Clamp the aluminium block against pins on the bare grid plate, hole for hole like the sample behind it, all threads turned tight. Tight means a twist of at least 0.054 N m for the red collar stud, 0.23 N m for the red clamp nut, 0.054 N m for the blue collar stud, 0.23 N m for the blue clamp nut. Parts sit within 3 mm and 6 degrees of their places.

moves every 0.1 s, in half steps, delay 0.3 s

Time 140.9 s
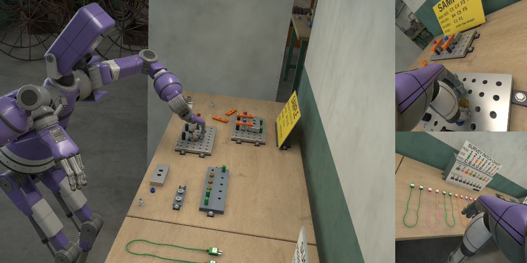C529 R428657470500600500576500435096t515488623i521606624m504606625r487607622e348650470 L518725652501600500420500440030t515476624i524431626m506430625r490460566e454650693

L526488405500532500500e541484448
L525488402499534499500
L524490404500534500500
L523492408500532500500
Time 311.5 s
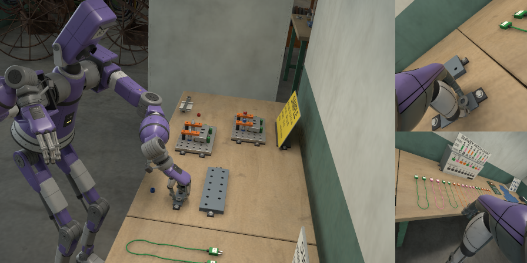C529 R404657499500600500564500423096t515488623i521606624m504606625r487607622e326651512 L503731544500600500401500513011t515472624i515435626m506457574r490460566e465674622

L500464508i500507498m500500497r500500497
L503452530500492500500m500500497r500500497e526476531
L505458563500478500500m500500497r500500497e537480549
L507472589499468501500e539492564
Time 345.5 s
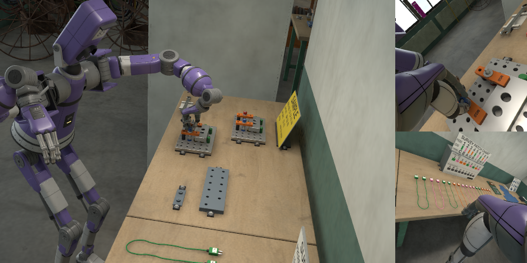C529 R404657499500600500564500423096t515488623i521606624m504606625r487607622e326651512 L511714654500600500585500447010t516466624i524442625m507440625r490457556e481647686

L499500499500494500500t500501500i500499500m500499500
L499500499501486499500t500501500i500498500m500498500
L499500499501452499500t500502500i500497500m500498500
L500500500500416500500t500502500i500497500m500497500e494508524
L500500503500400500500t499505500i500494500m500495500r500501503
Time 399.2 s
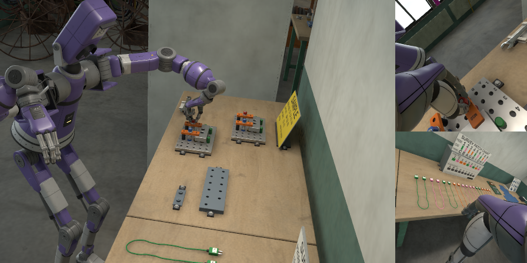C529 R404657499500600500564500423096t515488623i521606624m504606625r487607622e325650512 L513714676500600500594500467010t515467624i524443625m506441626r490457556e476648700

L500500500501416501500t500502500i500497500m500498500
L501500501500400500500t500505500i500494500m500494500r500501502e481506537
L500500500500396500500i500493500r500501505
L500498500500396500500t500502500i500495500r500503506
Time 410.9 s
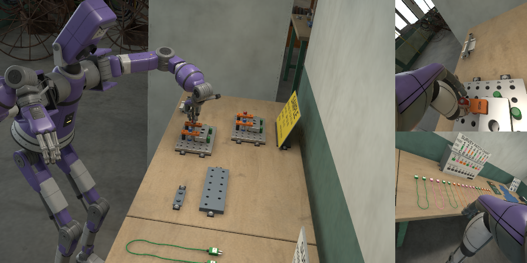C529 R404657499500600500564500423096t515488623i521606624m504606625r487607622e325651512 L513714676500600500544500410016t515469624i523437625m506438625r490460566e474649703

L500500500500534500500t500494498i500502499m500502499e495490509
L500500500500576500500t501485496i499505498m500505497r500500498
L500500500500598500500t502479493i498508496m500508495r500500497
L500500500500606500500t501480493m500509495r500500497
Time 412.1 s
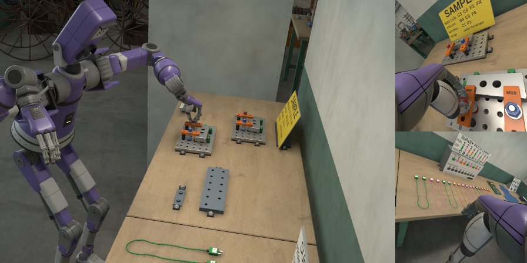C529 R404657499500600500564500423096t515488623i521606624m504606625r487607622e325651512 L513714676499600501408500460009t517466624i524443625m506441625r490460559e454652728

L500500503497590500500t498483494r500499499
L501500501499584501500
L501500501500580500500
L501500501499582499500t498483494r500498499
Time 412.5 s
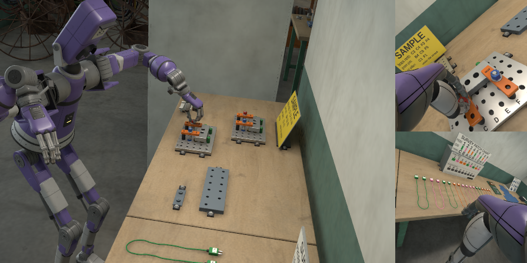C529 R404657499500600500564500423096t515488623i521606624m504606625r487607622e325651512 L513715676499600501409499542008t517465624i524442625m505441625r490459557e438658738

L501500501497584500500
L501500501499586501500
L501500501500598500500
L501500501500604500500e578478449
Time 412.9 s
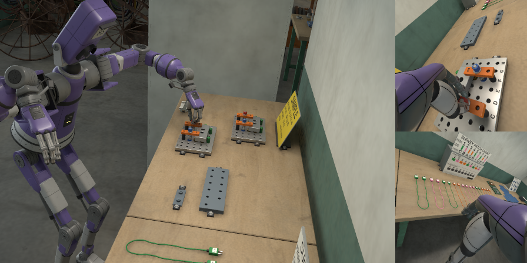C529 R404657499500600500564500423096t515488623i521606624m504606625r487607622e325651512 L513715676500600500450499587008t517465624i524443625m505441625r490457556e442657737

L503500500500606500500
L501500499500606500500e582476426
L501500499500608500500t496483494
L501500499503608500500
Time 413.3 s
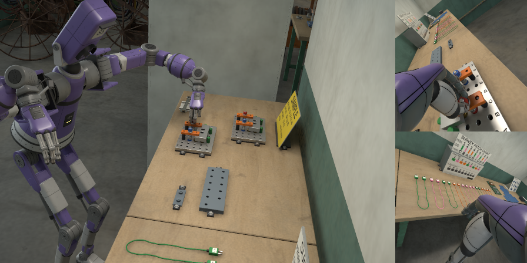C529 R404657499500600500564500423096t515488623i521606624m504606625r487607622e325650512 L513715676500600500514500599008t517465624i524442625m505441625r490456555e452654730

L499500499503610500500e558494420
L500500500503608500500t493482493
L501500499503606500500e533488439
L499500499503592500500t489483493m501507497
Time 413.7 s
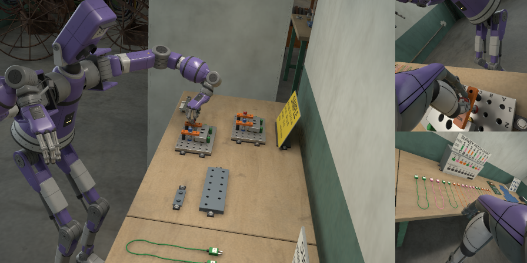C529 R404657499500600500564500423096t515488623i521606624m504606625r487607622e325650512 L513715676500600499581500558008t520465624i524442625m505442625r490456555e468650714

L497500500504550501500
hold
hold
hold
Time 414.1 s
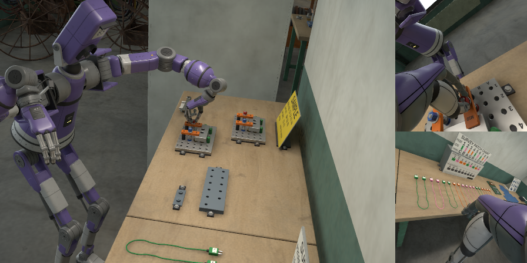C529 R404657499500600500564500423096t515488623i521606624m504606625r487607622e325651512 L514715676500600499600499493008t518465624i525441625m505444624r490456555e475649701

Lt495489496i498506498m500503498
L499500504501498501500t499498500i500501500m500501500
L499500504501496501500t500501500i500499500m500499500
L499500504501488499500t500501500i500499500m500498500
L499500504501450499500t500501500i500498500m500497500
L499500504503412500500t500502500i500497500m500497500e481506539
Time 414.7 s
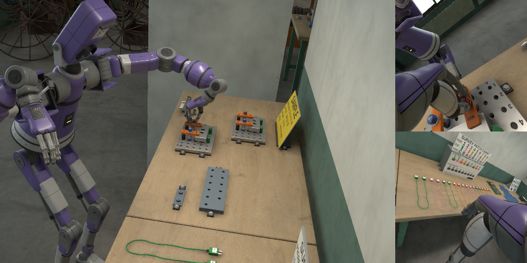C529 R404657499500600500564500423096t515488623i521606624m504606625r487607622e325651512 L514715676500600499600500492009t518466624i525440625m505444624r490456555e476649700

L499502504503396500500t499507500i500493500m500490501r500501503
L500500503501392499500t498508500i499494500m501491501r500503506
L499500501500390500500t498505500r500503506e445504580
L499500501500390500500t498501500m501497500r500502506
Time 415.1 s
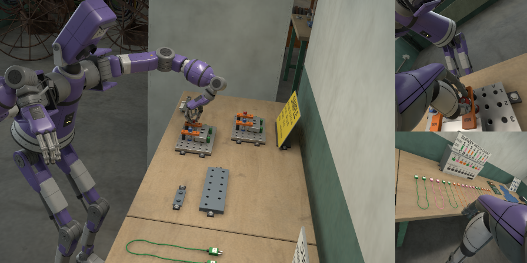C529 R404657499500600500564500423096t515488623i521606624m504606625r487607622e325651512 L513714676500600500596500528014t518469625i525438625m505441624r490456555e474650704

L499500501500392500500r500500505
L499500501499392499500
L499500501499390499500r500500502
L499496501499400499500
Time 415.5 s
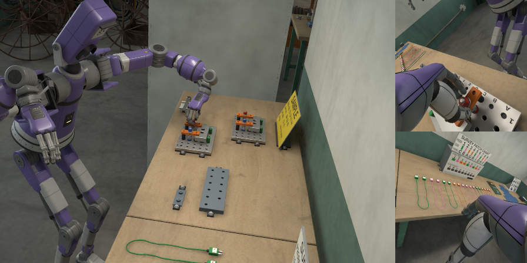C529 R404657499500600500564500423096t515488623i521606624m504606625r487607622e325650512 L513715676500600501546499589028t516475625i524432625m506432625r490460562e462651721

L499478504499434499500
L499458513499474499500
L495466541500482500500
L490486574500472500500
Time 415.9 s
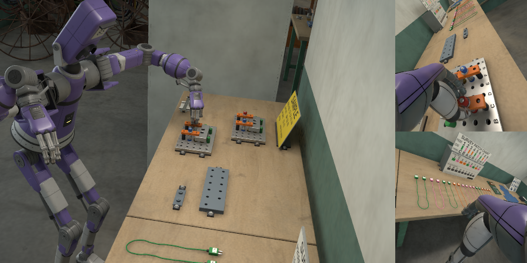C529 R404657499500600500564500423096t515488623i521606624m504606625r487607622e325650512 L513715676500600501469499595028t515475625i524432625m506432625r490460566e445656735

L487502596500464500500e434526527
L488512601500464500500
L486516606500464500500
L486514603500464500500
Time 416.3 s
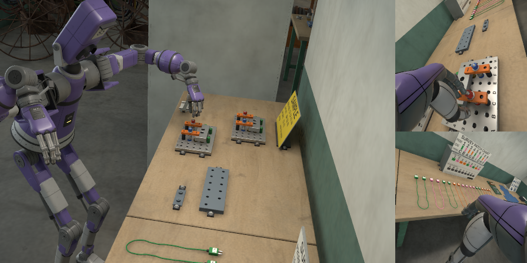C529 R404657499500600500564500423096t515488623i521606624m504606625r487607622e325650512 L512708685500600500449500586028t515475625i524432625m506432625r490460566e436658739

L486514603500464500500e448514510
L486516606500464500500e451514507
L486516603503464500500e458510505
L488516604503464500500e468508503
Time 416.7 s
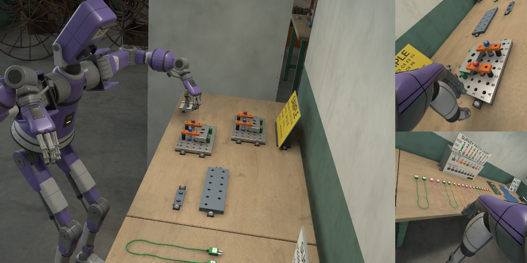C529 R404657499500600500564500423096t515488623i521606624m504606625r487607622e326651512 L509711708500600500427500569028t515475625i524432625m506432625r490460566e422662744

L486514606500464500500e469508502
L486514606500462500500e477504501
L488516604500462500500e483502501
L487518598501466499500e489502501
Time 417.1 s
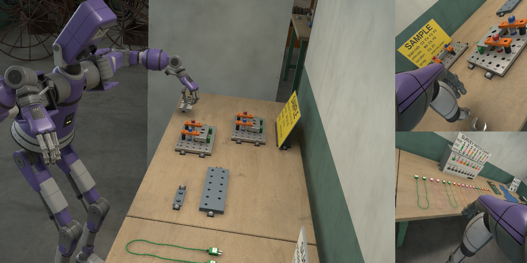C529 R404657499500600500564500423096t515488623i521606624m504606625r487607622e326651512 L506715731500600500411500546028t515475625i524432625m506432625r490460566e413665745

L491526570503476500500e496508499
L495534539501486501500
L499524513
L500508503
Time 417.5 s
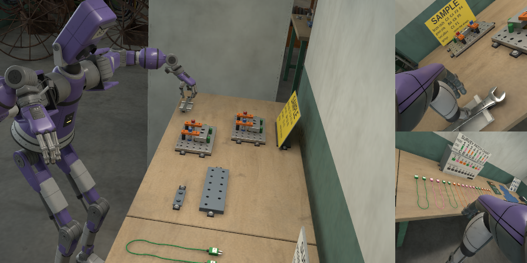C529 R404657499500600500564500423096t515488623i521606624m504606625r487607622e325651512 L503719756500600500402500517028t515475625i524432625m506432625r490460566e409666745

L500500500501500499500
L500500500
hold
L500502497
